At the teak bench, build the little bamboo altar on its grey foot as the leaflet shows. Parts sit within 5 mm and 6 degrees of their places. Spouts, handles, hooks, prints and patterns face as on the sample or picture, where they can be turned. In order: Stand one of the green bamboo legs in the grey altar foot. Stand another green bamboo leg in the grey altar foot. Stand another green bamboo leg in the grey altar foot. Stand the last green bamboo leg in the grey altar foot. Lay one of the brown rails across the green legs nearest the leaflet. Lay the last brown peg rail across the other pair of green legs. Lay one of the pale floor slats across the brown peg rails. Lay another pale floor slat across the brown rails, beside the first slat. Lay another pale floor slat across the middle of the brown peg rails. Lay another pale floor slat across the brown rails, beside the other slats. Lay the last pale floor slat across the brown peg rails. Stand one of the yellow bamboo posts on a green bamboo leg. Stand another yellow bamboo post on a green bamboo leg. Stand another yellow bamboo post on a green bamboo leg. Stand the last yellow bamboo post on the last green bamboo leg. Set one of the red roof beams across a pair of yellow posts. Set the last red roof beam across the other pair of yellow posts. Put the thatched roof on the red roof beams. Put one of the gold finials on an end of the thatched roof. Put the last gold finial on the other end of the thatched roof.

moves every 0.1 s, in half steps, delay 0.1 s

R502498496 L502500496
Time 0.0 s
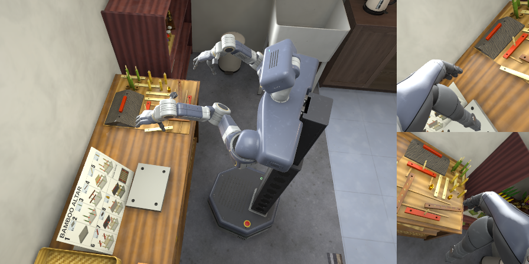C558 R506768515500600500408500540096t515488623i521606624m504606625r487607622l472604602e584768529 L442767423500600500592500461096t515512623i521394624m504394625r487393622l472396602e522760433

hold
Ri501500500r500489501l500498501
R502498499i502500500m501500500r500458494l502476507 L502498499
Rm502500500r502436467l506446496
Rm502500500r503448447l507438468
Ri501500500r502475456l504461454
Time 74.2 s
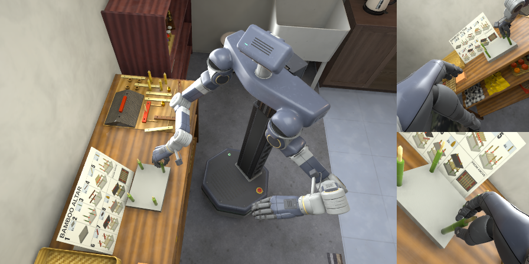C558 R450813394498600498401498487009t515535624i524559625m506558625r490543556l478542551e473788473 L562744316476597502597524493096t515512623i521394624m504394625r487393622l472396602e632761342

R501498502t500498500i500503500m500503500
R501494502t500498500
R501490502t500498500
R501484502t500499500
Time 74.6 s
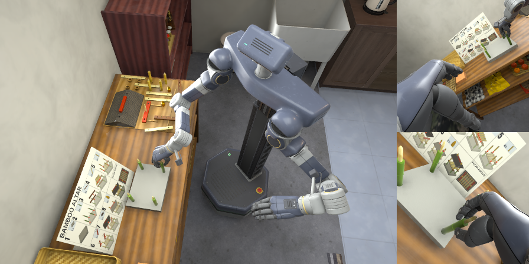C558 R450812394498600498401498487014t515533624i524562625m506561625r490543556l478542551e473788473 L561744316476597502597524493096t515512623i521394624m504394625r487393622l472396602e632761342

R501478502502500499500
R501472502
R501472502502500499500
R501476502502500499500t500504500i499495500m500495500r500497510l501497509e484484488
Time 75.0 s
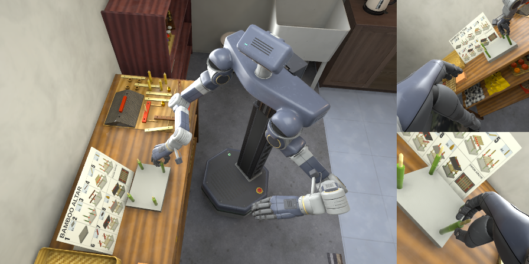C558 R451807393499600499401499487015t515532624i524563625m506562625r490543556l478542551e471786471 L561744316476597502597524493096t515512623i521394624m504394625r487393622l472396602e632761342

R501482502
R500490503502500499500
Rt500503500i500495500m500495500l500500502
R500500503t500503500i500495500m500495500
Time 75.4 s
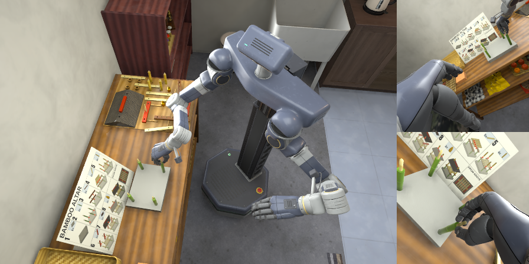C558 R451804393500600500401500487006t515536624i524558625m506557625r490540566l479539560e469784469 L561744316476597502597524493096t515512623i521394624m504394625r487393622l472396602e632761342

R501502502i500495500m500495500
Rt500503501i500495500m500496500
R500502503t500500501i500497500m500499500
R500504503t500503499i499498499m500498499r500500499l500500499
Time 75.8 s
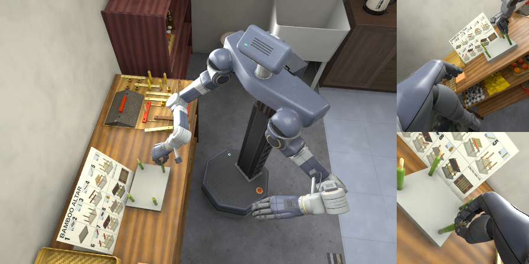C558 R451805393500600500401500487000t515538625i524553626m506552626r490540566l479539560e469784469 L562744316476597502597524493096t515512623i521394624m504394625r487393622l472396602e632761342

Rt500504498r500500497l500500497
R501504504t500506498i499497499m500496499
R501504504r500500497
R500508503r500501498l501501498
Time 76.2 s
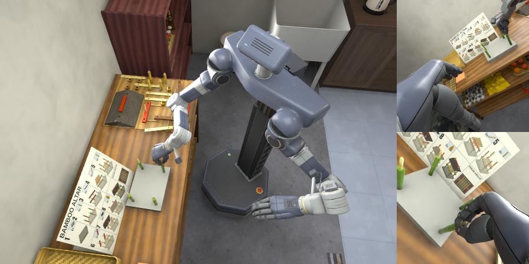C558 R451805393500600500401500487000t515539624i524552625m506550625r490540564l478539557e469784469 L562744316476597502597524493096t515512623i521394624m504394625r487393622l472396602e632761342

R500514503r500501498
R501520504t501505499i499497499r500501498
R501526504t501506498i499497499r500501498l500501498
R501528504r500501498
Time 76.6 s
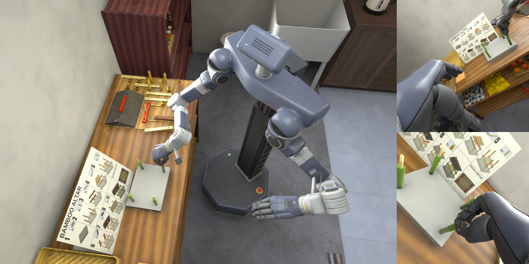C558 R451808393500600500401499486000t515540624i524551625m506549625r490541561l479540555e470785470 L562744316476597502597524493096t515512623i521394624m504394625r487393622l472396602e632761342

R501528504
R503524503
R503520503
hold
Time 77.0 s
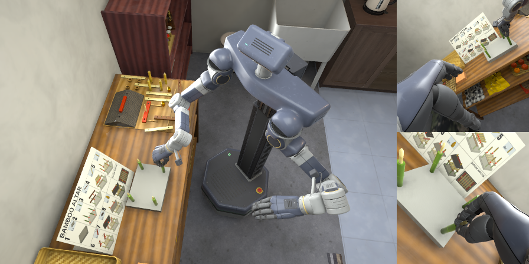C558 R451811393499600499401499487000t515540624i523551625m506549625r490542560l479541554e472787471 L562744316476597502597524493096t515512623i521394624m504394625r487393622l472396602e632761342

R504520505
hold
hold
R507506505
R510496505
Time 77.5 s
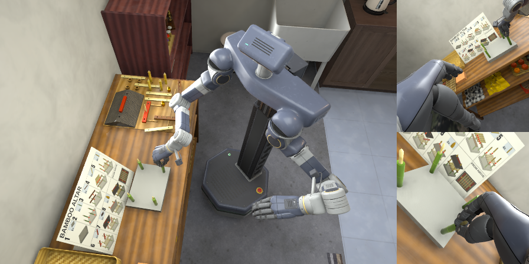C558 R451811393499600499401499487000t515540624i523550625m506548624r490542560l479541554e472787471 L562744316476597502597524493096t515512623i521394624m504394625r487393622l472396602e632761342

R505488503
R503478503t501505499
R503460503t500504499e484480488
R503446503e478474484
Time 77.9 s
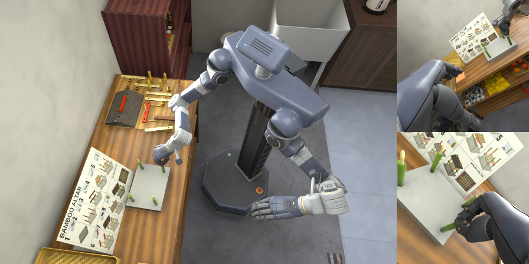C558 R452808393500600500401500487000t515543623i523551625m506549625r490542560l479541554e471786470 L561744316476597502597524493096t515512623i521394624m504394625r487393622l472396602e632761342

R500448503i500498499m500499499l500499501
R500464503i500498499r500500501
R500482503t500503499
Ri499497499r499500500l500500499
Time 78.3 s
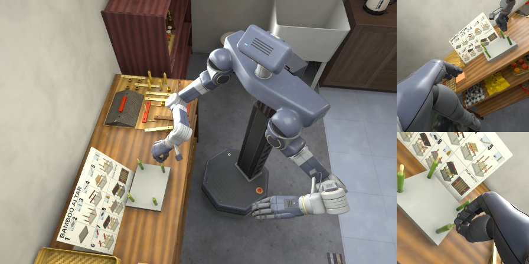C558 R452798393500600500401500487000t516542624i524551625m507549625r490542560l478540555e468782467 L562744316476597502597524493096t515512623i521394624m504394625r487393622l472396602e632761342

hold
Rr500500499
Rt500502499i499498499
Rl501500500
Rl501500501
R501502502r500500501
hold
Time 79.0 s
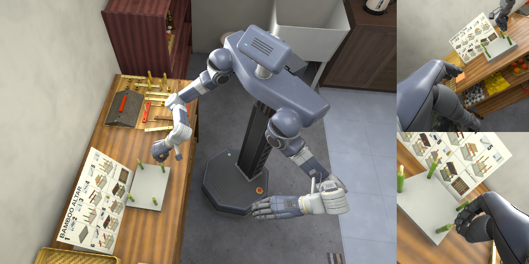C558 R452798394500600500401500487000t516542623i523551625m507549625r490542560l479540554e468782467 L561744316476597502597524493096t515512623i521394624m504394625r487393622l472396602e632761342

R500500503
R500498503
hold
B500502497
Rm499499500 B500508487
B501517472
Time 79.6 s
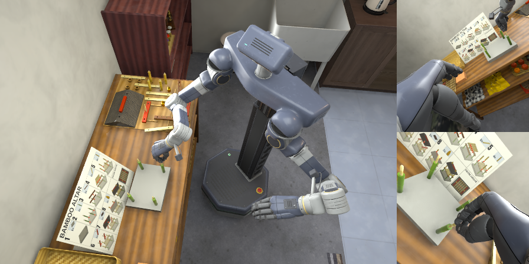C558 R452799394500600500401500487000t516542623i523551625m507549625r490542560l479540555e468782467 L561744316476597502597524493096t515512623i521394624m504394625r487393622l472396602e632761342

B502527458
B502534447
B502540438
B503544431
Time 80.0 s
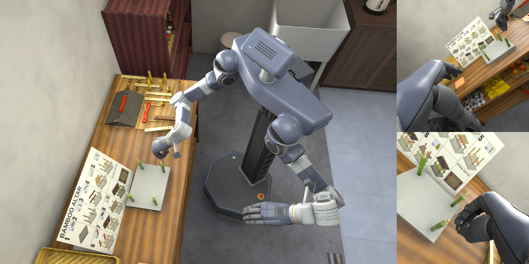C558 R452799399500600500400500498000t515542623i523551625m506549625r490542560l479540555e476782469 L551744309477597504595524482096t515512623i521394624m504394625r487393622l472396602e625761326

B504546428
B505545427
B504543430
B503540435
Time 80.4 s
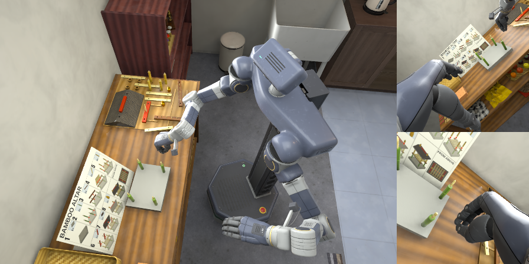C558 R454798407500600500402500520000t515542623i523551625m506549625r490542560l479540555e492782471 L532744298478597510589524462096t515512623i521394624m504394625r487393622l472396602e607761300

B503535444
B502528455
B501520468
B500511482
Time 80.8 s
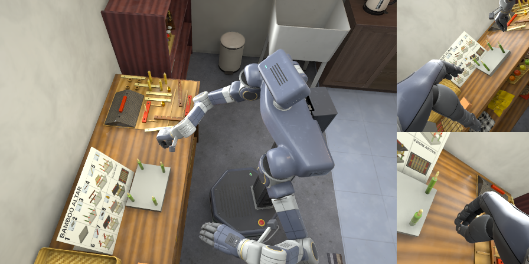C558 R456798413500600500407500536000t515542623i523551625m506549625r490542560l479540555e506782470 L514745292480597513581524447096t515512623i521394624m504394625r487393622l472396602e589761281

hold
hold
hold
hold
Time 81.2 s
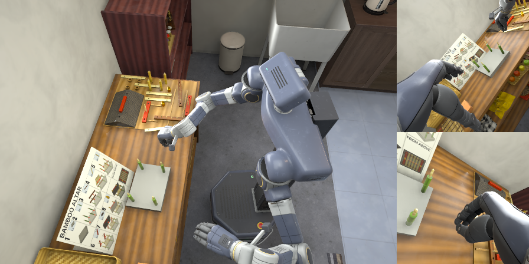C558 R457799415500600500408500539000t515542623i523551625m506549625r490542560l479540555e508782470 L511744293480597514580524445096t515512623i521394624m504394625r487393622l472396602e585761278

hold
hold
hold
hold
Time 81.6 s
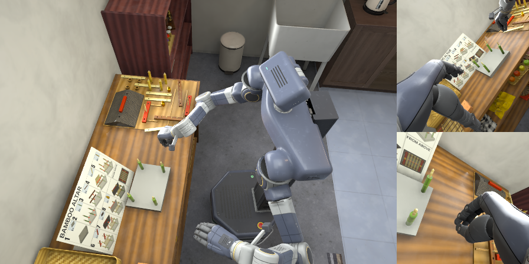C558 R457799415500600500408500539000t515542623i523551625m506549625r490542560l479540555e508782470 L511744292480597514580524445096t515512623i521394624m504394625r487393622l472396602e585761279

hold
hold
R501490502500498500500
R501476504500494500500t500502500
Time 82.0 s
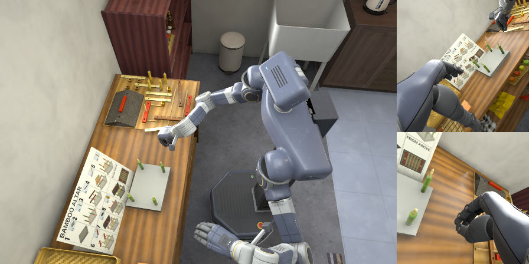C558 R457799415500600500408500539000t515542623i523551625m506549625r490542560l479540555e508782470 L511744293480597514580524445096t515512623i521394624m504394625r487393622l472396602e585761279

R502458517500484500500t500497500i500503500m501504500r500499501l500500501
R501446534500472500500t500488501i501507500m501510500r500500502l500500502
R501452552498466501500t500482501i501514500m501523502r500501503
R500464564498462501500i500515501m500518501r500501503l500500502
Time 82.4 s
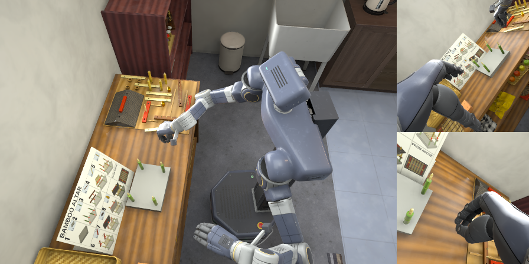C558 R457791418500600501404500528000t515539624i524553625m506553625r490541561l479540555e507779474 L511744292480597514580524445096t515512623i521394624m504394625r487393622l472396602e585761279

R500478567500462500500i500513500m500511500r500500502l500500502e539500569
R500490567500462500500e545502564
R499498565500462500500i500503500r500499501l500500502
R500502564500462500500
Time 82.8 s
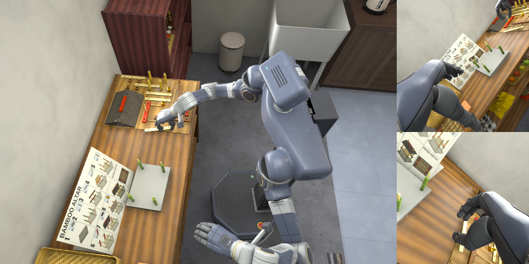C558 R457785432500600500400500500031t515524625i524569625m506570626r490542564l478540558e516779488 L511744293480597514580524445096t515512623i521394624m504394625r487393622l472396602e585761279

R500504561500462500500r500499501
R500510561500462500500r500499501l501499501
R499514559500462500500
R499516557500462500500
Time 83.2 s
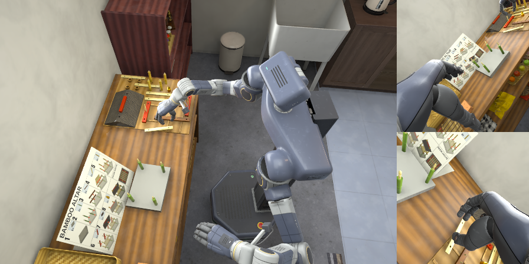C558 R457787445500600500404500472032t515523625i524570626m507570626r490540565l478540559e527782496 L511744293480597514580524445096t515512623i521394624m504394625r487393622l472396602e585761279

R501518555500462500500
R501520555500460500500
R499524554500460500500e521494518
R498526552500462500500e517492517
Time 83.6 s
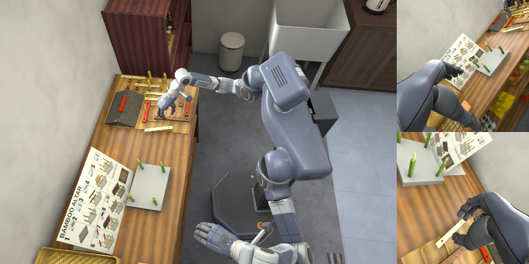C558 R457791457500600500416500445032t515523625i524570626m507570626r490540566l479539560e535783499 L511744293480597514580524445096t515512623i521394624m504394625r487393622l472396602e585761279

R499530551500462500500e511494512
R501534550500462500500e506494510
R501538547501462502500
R501542544501462502500
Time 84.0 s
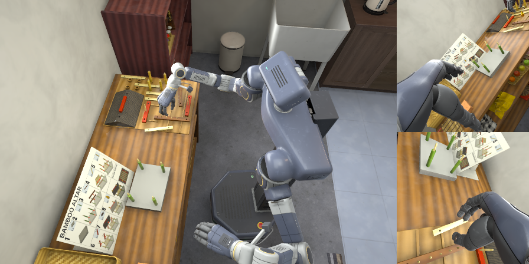C558 R457798468500600500435500424032t515523625i524570626m507570626r490540566l479539560e538781502 L511744293480597514580524445096t515512623i521394624m504394625r487393622l472396602e585761279

R500548543500462500500
R500552537500460500500
R499558533500460500500
R501564528501462502500
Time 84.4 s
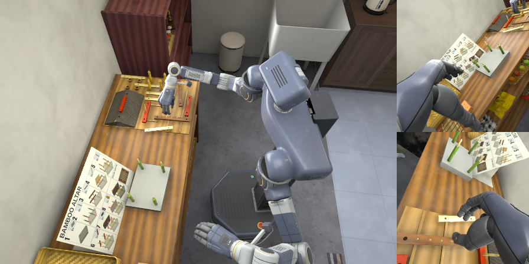C558 R457808477500600500460500408032t515523625i524570626m507570626r490540566l479539560e536780503 L511744293480597514580524445096t515512623i521394624m504394625r487393622l472396602e585761279

R502566520501466502500
R502564514500470500500
R501546507500480500500
R501524502501490502500e492494499
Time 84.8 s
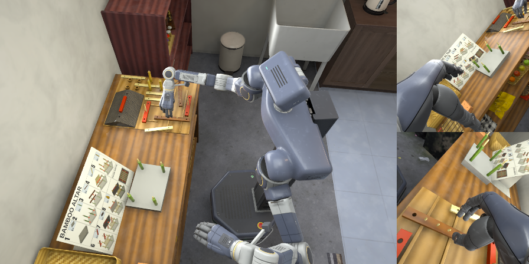C558 R457822482500600500485500401032t515523625i524570626m507570626r490540566l479539560e532779502 L511744293480597514580524445096t515512623i521394624m504394625r487393622l472396602e585761279

R503508500
hold
R503500500500500500500
hold
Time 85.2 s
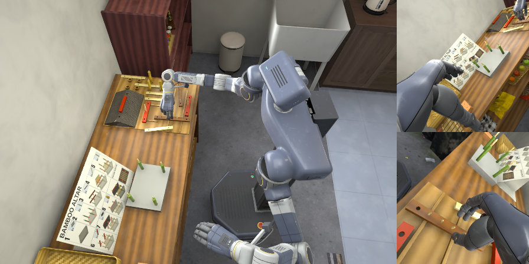C558 R457826482500600500489500401032t515523625i524570626m507570626r490540566l479539560e531778502 L511744293480597514580524445096t515512623i521394624m504394625r487393622l472396602e585761279

hold
R500504500
R501512502
R503522500
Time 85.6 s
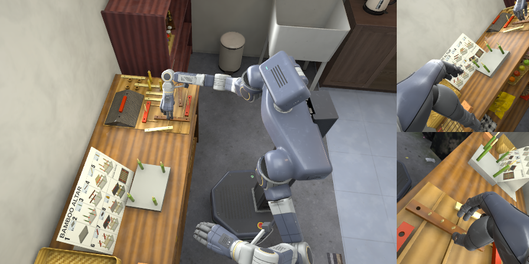C558 R457826482500600500489500401032t515523625i524570626m507570626r490540566l479539560e531778501 L511744293480597514580524445096t515512623i521394624m504394625r487393622l472396602e585761279

R503532500
R500534500
R500528500
R503518500
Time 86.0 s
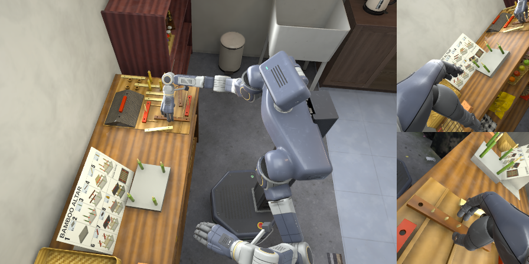C558 R457832482500600500489500401032t515523625i524570626m507570626r490540566l479539560e531780500 L511744293480597514580524445096t515512623i521394624m504394625r487393622l472396602e585761279

R503510500t500505500i500495500m500495500
R501506502t500506500i500494500
Ri500494500m500494500
Rt500505500i500494500m500494500
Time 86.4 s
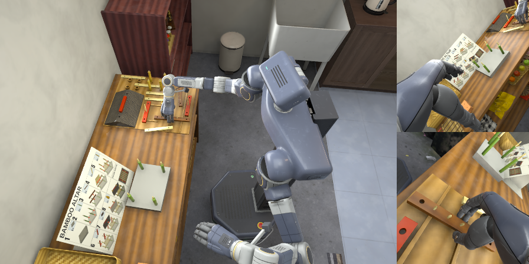C558 R457836482500600500489500401025t515527625i524566626m507567626r490540566l479539560e530781499 L511744293480597514580524445096t515512623i521394624m504394625r487393622l472396602e585761279

Rt499500500i500499500m500494500
Rt500506498i499497499m500498499l500500499
Rt501517494i498493497m499494496r500501498l500500498
Rt503527490i498488496m499490494r500500497l500500497
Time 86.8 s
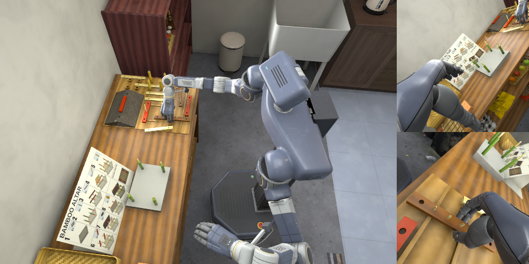C558 R457836482500600500489500401021t515527625i524564626m507563626r490540566l479539560e530781499 L511744293480597514580524445096t515512623i521394624m504394625r487393622l472396602e585761279

R503500500t503527490i498487495m499488494l501500497
R503498500i498486496r500500497
R503488500r500500497l501501497
R502474499500502500500
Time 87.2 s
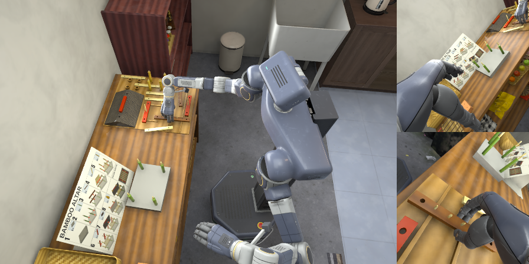C558 R457836482500600500489500401018t515530624i523563625m506564625r491540563l479539557e530781499 L511744293480597514580524445096t515512623i521394624m504394625r487393622l472396602e585761279

R498446491500512500500i499486495r499500497l500500498
R494420478500522500500r499500497l500500498e512494514
R487410458498528501500e508494512
R481412439498534501500
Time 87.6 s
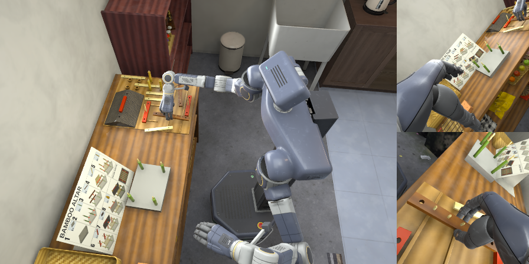C558 R456825480500600500481500402018t515530624i524563625m506564625r490540559l479540554e532780501 L511744293480597514580524445096t515512623i521394624m504394625r487393622l472396602e585761279

R477422425500536500500r500501498l500501498
R473432417499538498500
R472442413499538498500
R472448413500538500500
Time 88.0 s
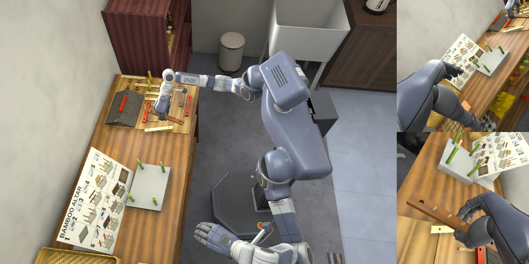C558 R450808465500600500456500410018t515530624i524563625m506564625r490541557l479541552e530780500 L511744293480597514580524445096t515512623i521394624m504394625r487393622l472396602e585761279

R472454413500540500500r500502499l500501500e466490482
R473460415498540501500e462486480
R473466412498540501500
R472470413500540500500
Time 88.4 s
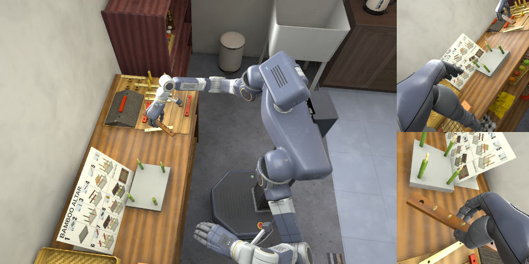C558 R443798446500600500432500427018t515530624i524563625m506564625r490542556l478541551e522778496 L511744293480597514580524445096t515512623i521394624m504394625r487393622l472396602e585761279

R470474412500538500500
R472476410498538501500
R472478410498540501500
R471480409498540501500e441468435
